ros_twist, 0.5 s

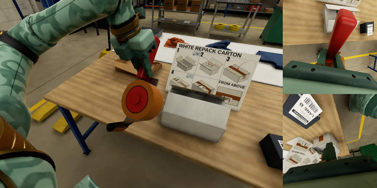R 588 -207 234, 0 56 -83, -100 0 0, 0. L 422 261 351, 28 -22 -93, -3 -98 22, 22. Base. Head 38 41. Camera 136 52 573, 59 46 -66, 61 -79 0

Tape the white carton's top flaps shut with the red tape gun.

right_twist: {linear: {x: 0.000, y: 0.000, z: 0.000}, angular: {x: 0.00, y: 0.00, z: 0.00}}
right_gripper: {position: 0.000}
left_twist: {linear: {x: 0.183, y: -0.008, z: 0.039}, angular: {x: -0.50, y: -0.75, z: 0.69}}
left_gripper: {position: 0.000}
cmd_vel: {linear: {x: 0.000, y: 0.000}, angular: {z: 0.000}}
head: {pan: 0.00, tilt: 0.00}
